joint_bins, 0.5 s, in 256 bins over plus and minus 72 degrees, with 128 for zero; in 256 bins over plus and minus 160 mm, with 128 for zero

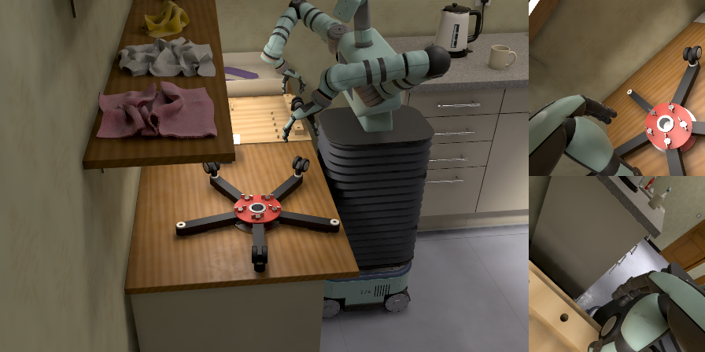R joints 88 90 -97 133 147 -105 -91, 260 -310 112, 1 -5 -100, -100 1 -1, 58, tips 13 4 104, 20 75 105, 5 75 105. L joints 63 142 -57 125 -81 51 -173, 360 469 311, 0 0 -100, -98 -18 0, 81, tips 13 10 103, 18 -89 104, 3 -90 105. Torso joints 211. Base. Camera 638 1955 1123, -9 -84 -54, -99 11 0

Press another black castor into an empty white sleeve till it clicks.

120 122 127 125 117 134 127 184 128 128 128 128 128 128 128 128 128 128 128 128 128 128 128 128 255 128 128 128 128 128 128 128 128 128 128 128 128 128
